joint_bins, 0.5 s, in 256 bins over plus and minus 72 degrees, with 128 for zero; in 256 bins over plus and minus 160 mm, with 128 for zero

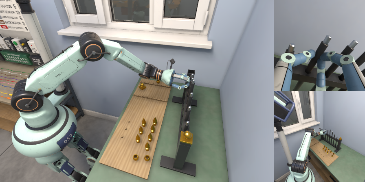R joints -41 52 79 -124 62 -125, 687 368 273, 99 -11 -4, -11 -99 -4, 8, tips 0 -18 146, 7 7 142, -3 7 143. Torso joints 304. Base. Camera 646 -309 787, -27 69 -67, 95 32 -5

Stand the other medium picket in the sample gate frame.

128 130 127 127 129 129 0 128 128 128 128 128 128 128 128 128 128 128 128 128
